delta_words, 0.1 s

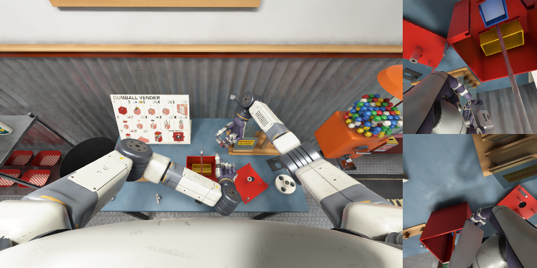R 93 651 404, -77 32 -55, 36 93 3, 84, tips 15 -2 124, 24 96 125, 6 97 125, -10 43 56, -22 42 50. L 80 654 309, -13 1 99, -35 -93 -4, 33, tips 15 -14 124, 15 -80 125, 6 -44 74, -10 -40 66, -22 -40 59. Base. Head 0 56. Camera 865, 0 83 56, 100 0 0

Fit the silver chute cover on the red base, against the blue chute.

R right 0 close 15t501514501i500491501m500493500r500500500l501499501 L right 8 away 28 tipaway 1 cw 4 open 1t500500500i500499500m500500500r500500500l500500500 E500500
